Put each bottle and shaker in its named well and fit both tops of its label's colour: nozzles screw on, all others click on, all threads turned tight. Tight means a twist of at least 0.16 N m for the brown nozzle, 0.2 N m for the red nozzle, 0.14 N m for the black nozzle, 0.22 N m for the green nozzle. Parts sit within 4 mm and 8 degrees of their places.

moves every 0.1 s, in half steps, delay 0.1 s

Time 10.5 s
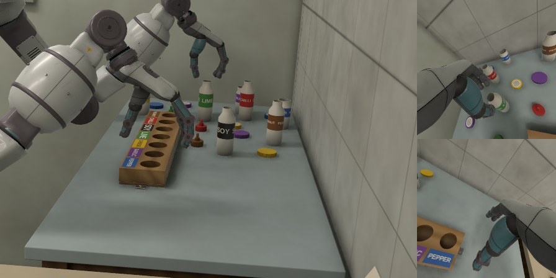C517 R479605588500600500598500480119t521486652i534630654m509630655e380622539 L508600757500600500409500458057t522481653i533404654m509403654e407628738

hold
hold
Le506502481
Le519506445
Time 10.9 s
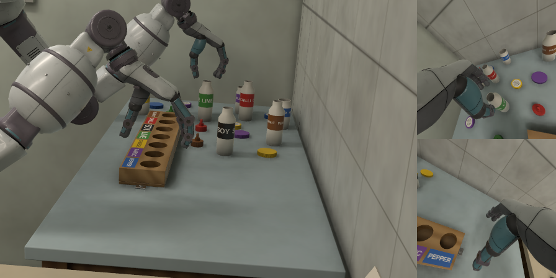C517 R479605588500600500598500480119t521486652i534630654m509630655e380622539 L508600758500600500409500458057t522481653i533404654m509403654e406628738

Le527508418
L501498497e532504409
Le532496409
Le532492409
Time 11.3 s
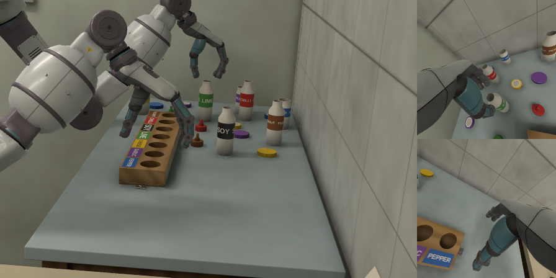C517 R479605588500600500598500480119t521486652i534630654m509630655e380622539 L508600757500600499409500458057t522481653i533404654m509403654e412629723

Le532488409
Le532482411
R500500500 Le532476411
Le531470412
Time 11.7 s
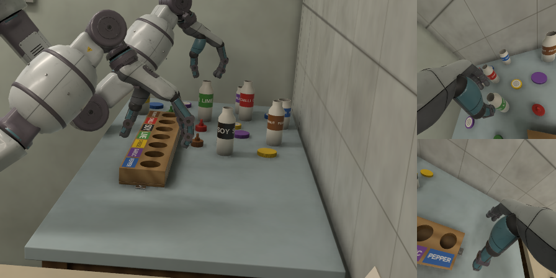C517 R479605588500600500598500480119t521486652i534630654m509630655e380622539 L508600757500600499409500458057t522481653i533404654m509403654e419626705

Le532466414
Le531460416
L501500502e530456419
Le531450421
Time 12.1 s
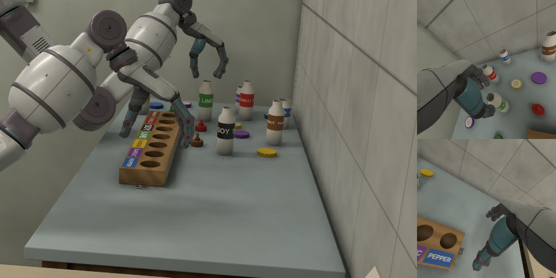C517 R479605588500600500598500480119t521486652i534630654m509630655e380622539 L508600757500600499409500458057t522481653i533404654m509403654e426619687

Le530446423
Le528444429
Le518460452
hold
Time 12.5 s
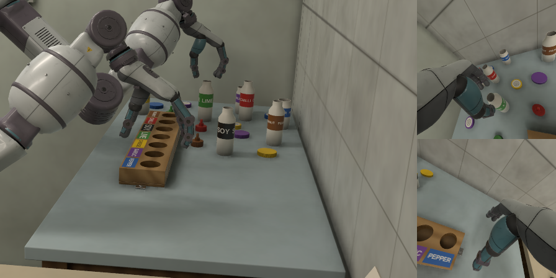C517 R479605588500600500598500480119t521486652i534630654m509630655e380621539 L508600757500600499409500458057t522481653i533404654m509403654e433608671

hold
hold
L500500500
hold
hold
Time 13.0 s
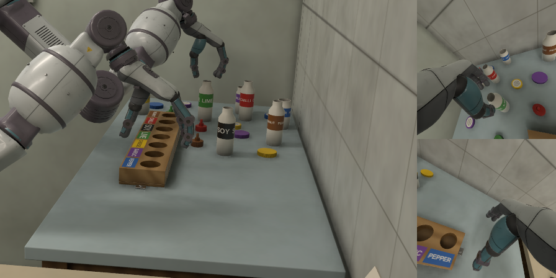C517 R479605588500600500598500480119t521486652i534630654m509630655e380621539 L508600757500600500409500458057t522481653i533404654m509403654e434606669

L500496504502498499500
L500492509e501504511
L500486513501498497500e503506519
L500480518501496497500e502508526
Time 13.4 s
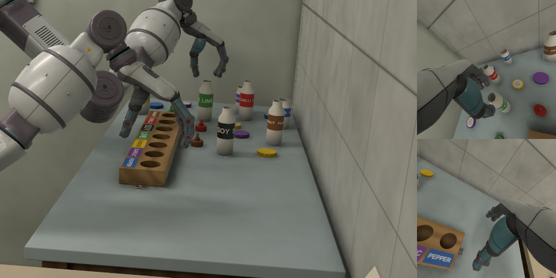C517 R479605588500600500598500480119t521486652i534630654m509630655e380621539 L508599758500600501410500457057t522481653i533404654m509403654e434606670

L498474522500494496500e503510532
L498470526502494495500e502512539
L496470527502494495500e503514546
L498462530502492495500e503512553
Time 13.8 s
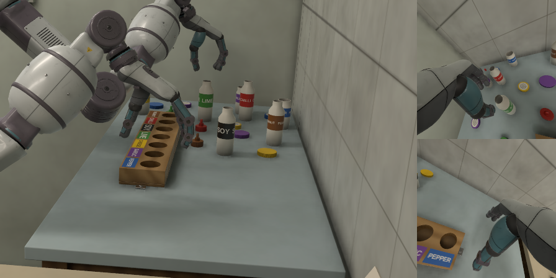C517 R479605588500600500598500480119t521486652i534630654m509630655e380622539 L507594763503600502411503454057t522481653i533404654m509403654e435608677

L496460531502492495500e502512560
L494454532503492494500e500512565
L493454531503492494500e499514571
L493452531503492494500e497512576
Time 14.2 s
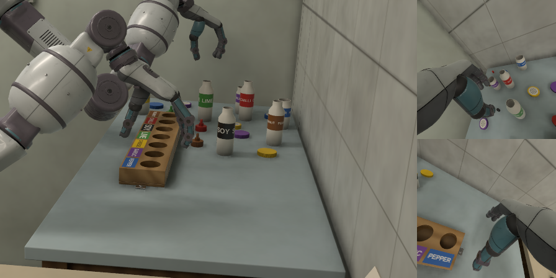C517 R479605588500600500598500480119t521486652i534630654m509630655e380622539 L507585769507600504414508449057t522481653i533404654m509403654e435611689

L492450529503492494500e496508579
L491450525504492495500e492508583
L491450523504492495500e490506589
L490450519504492495500e487504592
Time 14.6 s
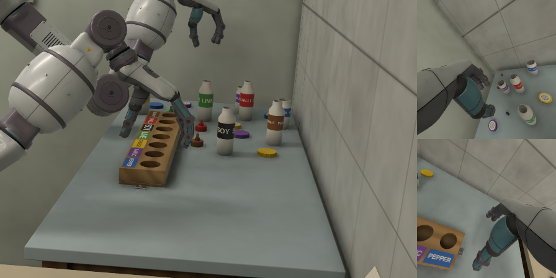C517 R479605588500600500598500480119t521486652i534630654m509630655e380622539 L505575775510599508418513444057t522481653i533404654m509403654e433613706

L490454516507494496500e485502592
L495458512507496496500e481498593
L503464505506498495500e474498597
L513472500507502492500e469496597
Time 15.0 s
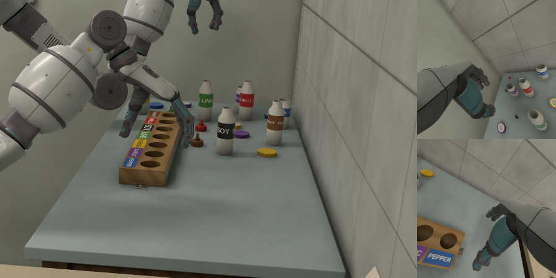C517 R479605588500600500598500480119t521486652i534630654m509630655e380622539 L503565779512598514421518441057t522481653i533404654m509403654e429613726

L521482493507506492500e464496595
L528492485504510491500e459494594
L531500477503512492500e456490593
L529510474499514494500e454486589
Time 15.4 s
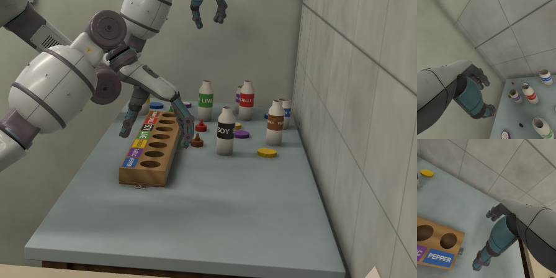C517 R479605588500600500598500480119t521486652i534630654m509630655e380622539 L508560778517597520421525445057t522481653i534404654m509403654e421612746

L525520469498514496500e452482586
L521528467496514500500e453478583
L516536467494512501500e455476578
L510542468493510504500e457474572
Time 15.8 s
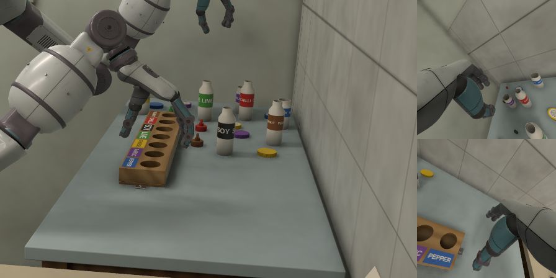C517 R479605588500600500598500480119t521486652i534630654m509630655e380621539 L513564772520596518416527452057t522481653i534404654m509403654e411608765

L506546468492510506500e458470567
L500550470490510507500e460468562
L496552475489508508500e464468557
L492552477489506510500e468468551
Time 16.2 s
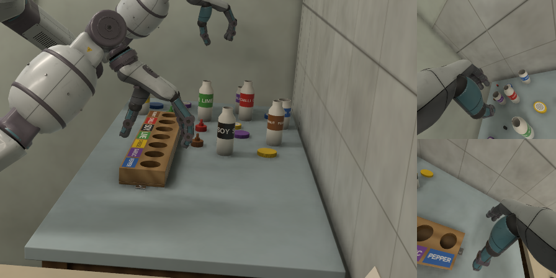C517 R479605588500600500598500480119t521486652i534630654m509630655e380621539 L515573765517598513412521457057t522481653i534404654m509403654e402601779

L490550480490504512500e471466544
R500498500499500498500 L487546484490502512500e474466541
L486546487491502509500e476470535
L487540489491500509500e479474529
